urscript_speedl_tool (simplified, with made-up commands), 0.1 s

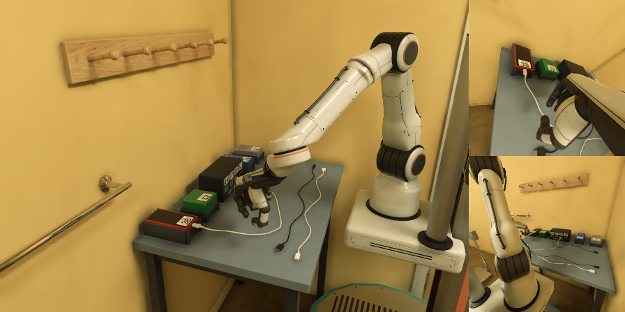R 38 540 875, 0 100 0, -52 0 85, 13, tips 25 42 155, 25 91 156, 9 61 105, -14 57 94, -31 55 85. Base. Camera 620, -1 36 93, 100 2 0

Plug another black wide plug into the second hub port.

speedl(in_tool([-0.060, -0.047, 0.020, -0.01, -0.01, -0.69]), a=5)
rq_move(232)
set_thumb([0.000, 0.000, 0.000])
set_index([0.000, 0.000, 0.000])
set_middle([0.000, 0.000, 0.000])
set_ring([0.000, 0.000, 0.000])
set_little([0.000, 0.000, 0.000])
set_base([0.000, 0.000, 0.00])
